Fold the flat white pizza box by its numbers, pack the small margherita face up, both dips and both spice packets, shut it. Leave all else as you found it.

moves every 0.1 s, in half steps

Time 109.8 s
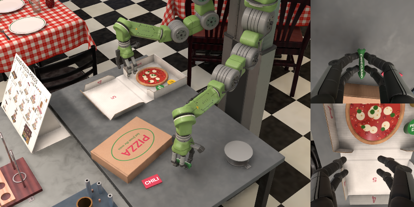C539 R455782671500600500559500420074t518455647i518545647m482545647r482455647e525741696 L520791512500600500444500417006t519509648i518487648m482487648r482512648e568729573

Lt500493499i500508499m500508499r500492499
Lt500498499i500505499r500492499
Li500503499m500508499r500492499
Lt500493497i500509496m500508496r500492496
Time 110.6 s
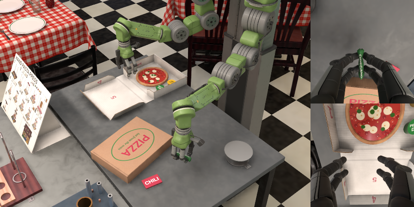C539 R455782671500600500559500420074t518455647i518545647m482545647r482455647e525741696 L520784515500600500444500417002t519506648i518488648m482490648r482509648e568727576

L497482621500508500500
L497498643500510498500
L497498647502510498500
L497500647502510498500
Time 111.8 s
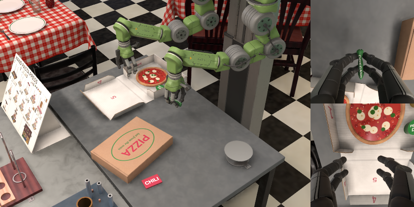C539 R455782671500600500559500420074t518455647i518545647m482545647r482455647e525741696 L516782601500600499429499430002t519506648i518488648m482490648r482509648e589736620

L497502645502510498500
L497500647502510498500
L497500645502510500500
L497500645502510500500
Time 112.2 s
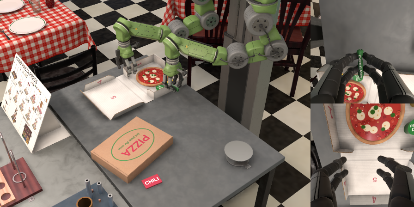C539 R455782671500600500559500420074t518455647i518545647m482545647r482455647e524741696 L515782627500600499424499435002t519506648i518488648m482490648r482509648e589737626

L495502645504510501500
L495512643504508501500
L497524633502508500500
L499544589502506500500
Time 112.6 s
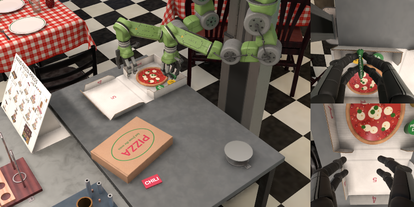C539 R455782671500600500559500420074t518455647i518545647m482545647r482455647e524741696 L513784660500600499420499440002t519506648i518488648m482490648r482509648e584736634

L502558539
R502498498 L503552508
L504534501
L502516498
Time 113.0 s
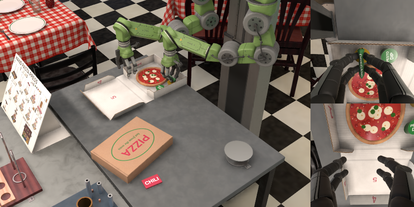C539 R455782671500600500559500420074t518455647i518545647m482545647r482455647e524741696 L513794665500600500419500441002t519506648i518488648m482490648r482509648e584740635

L502506500
hold
hold
hold
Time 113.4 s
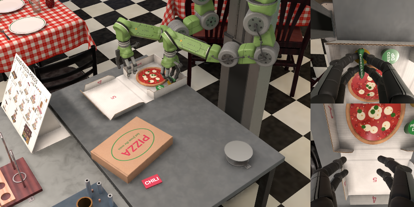C539 R455782671500600500559500420074t518455647i518545647m482545647r482455647e524741696 L513795665500600500419500441002t519506648i518488648m482490648r482509648e584741635

hold
L504498499
R504498499 L505498497
hold
hold
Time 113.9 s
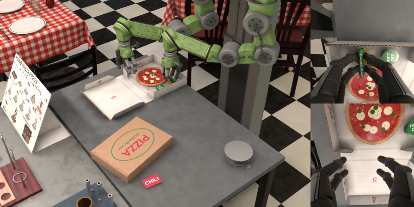C539 R455782671500600500559500420074t518455647i518545647m482545647r482455647e525741696 L513795665500600500419500441002t519506648i518488648m482490648r482509648e584741635

R502498498
hold
Lt500494497i500511496m500509496r500491496
Lt500510500i500495499m500494499r500507499
L502496500t500524501i500477500m500475500r500527500
Lt500534499i500469499m500468499r500534499
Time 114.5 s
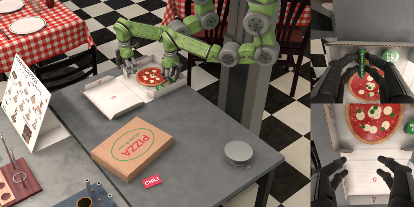C539 R455782671500600500559500420074t518455647i518545647m482545647r482455647e524741696 L513795665500600500419500441017t519516648i518483648m482483648r482516648e584741635

L502496500t500531498i500469498m500469498r500532498
L504496499t500518498i500483498m500483498r500517498
Lt500506499i500494499m500494499r500506499
L502496498
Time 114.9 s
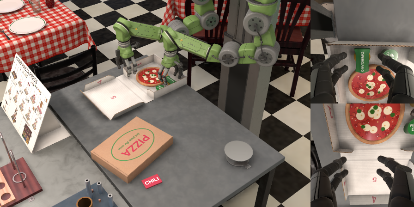C539 R455782671500600500559500420074t518455647i518545647m482545647r482455647e524741696 L513794665500600500419500441074t519545646i518455646m482455646r482545647e584741635

L502480498t500499500i500502500r500499500
L503450496e494488501
R509498491 L502436472500494500500i500501500e495492495
R524498471 L499448423500482500500
